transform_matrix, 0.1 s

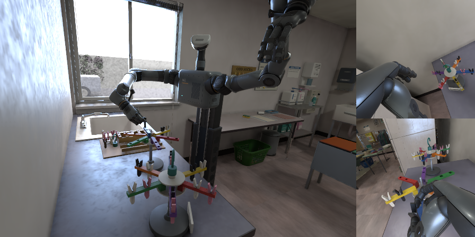R 481 -21 215, -69 26 -68, 45 89 -11, 8, tips 18 29 107, 25 61 109, 6 45 65, -14 43 58. L 441 606 580, 0 0 -100, -100 0 0, 96, tips 17 13 122, 29 -106 123, 6 -107 125, -18 -107 121. Base. Camera 1023 818 535, -67 -69 -28, -73 68 6
right matrix: -0.571 0.447 -0.689 0.481 0.379 0.887 0.262 -0.021 0.728 -0.112 -0.676 0.215; gripper: 0.008; thumb: 0.018 0.029 0.107; index: 0.025 0.061 0.109; middle: 0.006 0.045 0.065; ring: -0.014 0.043 0.058
left matrix: 0.001 -1.000 0.000 0.441 -1.000 -0.001 -0.001 0.606 0.001 0.000 -1.000 0.580; gripper: 0.096; thumb: 0.017 0.013 0.122; index: 0.029 -0.106 0.123; middle: 0.006 -0.107 0.125; ring: -0.018 -0.107 0.121
base: 0.000 0.000 0.000

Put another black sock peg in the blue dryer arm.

right matrix: -0.572 0.447 -0.688 0.481 0.380 0.887 0.262 -0.021 0.727 -0.112 -0.677 0.216; gripper: 0.000; thumb: 0.019 0.031 0.106; index: 0.025 0.056 0.107; middle: 0.006 0.045 0.066; ring: -0.014 0.043 0.057
